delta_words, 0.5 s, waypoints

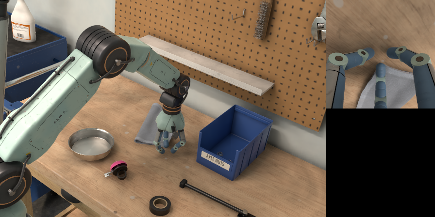R 87 885 1154, 0 100 0, -93 0 36, 24, tips 0 -20 147, 17 10 147, -17 10 147. Camera 1786, 4 53 84, 100 -8 0

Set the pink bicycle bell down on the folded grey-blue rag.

R left 13 up 69 near 11 ccw 3 open 54t500473500i524513500m476513500
